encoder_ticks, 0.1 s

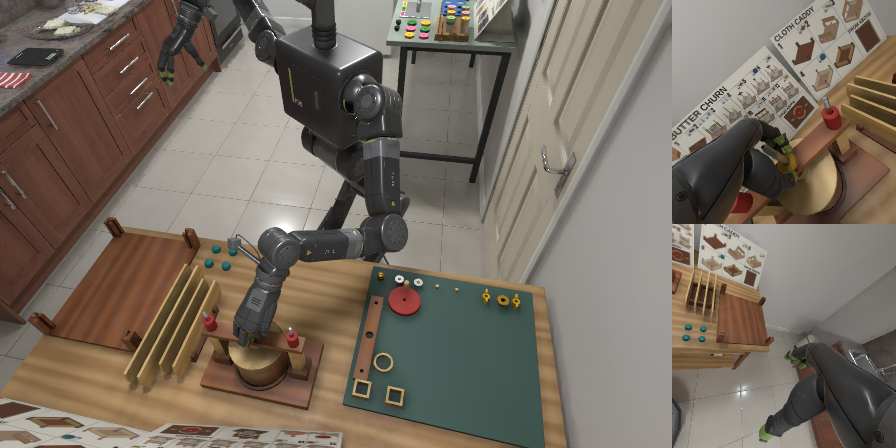R joints 40 115 -3 138 107 -72 44, 271 -318 437, 0 0 -100, 100 0 0, 96, tips 15 -12 123, 21 106 124, 4 106 125, -13 107 122, -28 104 102. L joints 36 37 -12 92 27 -83 34, 564 377 192, 7 -10 -99, -92 -38 -3, 24, tips 15 -26 124, 24 -65 125, 6 -66 125, -10 -42 56, -22 -41 51. Torso joints 372. Base. Camera 696 861 1042, -42 -52 -74, -74 67 -4
2506,3352,2011,3623,3267,1229,2552,96,15,-12,123,21,106,124,4,106,125,-13,107,122,-28,104,102,2452,2466,1908,3091,2353,1102,2433,24,15,-26,124,24,-65,125,6,-66,125,-10,-42,56,-22,-41,51,372,0,0,2048

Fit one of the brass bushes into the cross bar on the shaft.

2505,3352,2012,3622,3267,1229,2552,96,15,-12,123,21,106,124,4,106,125,-13,107,122,-28,104,102,2450,2468,1910,3090,2355,1105,2430,10,16,-40,121,22,-58,124,6,-59,123,-10,-42,56,-21,-41,52,372,0,0,2048
